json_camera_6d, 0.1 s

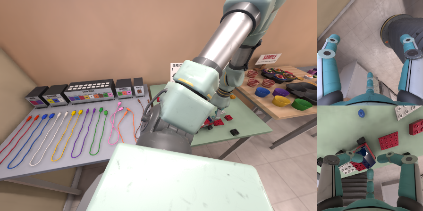R 307 51 608, 0 72 70, 75 46 -47, 37, tips 0 -27 133, 22 13 132, -23 14 133. L -315 521 -101, 0 71 71, -8 -70 71, 142, tips 0 82 147, 71 -41 147, -71 -41 147. Base. Head -80 45. Camera 556, 0 -71 -71
{"right": {"position": [0.307, 0.051, 0.608], "rotation": [0.663, -0.522, 0.536, 0.748, 0.463, -0.475], "gripper": 0.037, "thumb": [0.000, -0.027, 0.133], "index": [0.022, 0.013, 0.132], "middle": [-0.023, 0.014, 0.133]}, "left": {"position": [-0.315, 0.521, -0.101], "rotation": [-0.996, 0.059, -0.060, -0.084, -0.704, 0.705], "gripper": 0.142, "thumb": [0.000, 0.082, 0.147], "index": [0.071, -0.041, 0.147], "middle": [-0.071, -0.041, 0.147]}, "base": [0.000, 0.000, 0.000], "head": [-1.397, 0.787]}

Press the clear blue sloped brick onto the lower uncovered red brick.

{"right": {"position": [0.305, 0.055, 0.610], "rotation": [0.663, -0.525, 0.534, 0.748, 0.465, -0.473], "gripper": 0.037, "thumb": [0.000, -0.029, 0.133], "index": [0.021, 0.012, 0.132], "middle": [-0.021, 0.012, 0.132]}, "left": {"position": [-0.315, 0.521, -0.101], "rotation": [-0.996, 0.059, -0.059, -0.084, -0.703, 0.706], "gripper": 0.142, "thumb": [0.000, 0.082, 0.147], "index": [0.071, -0.041, 0.147], "middle": [-0.071, -0.041, 0.147]}, "base": [0.000, 0.000, 0.000], "head": [-1.397, 0.787]}
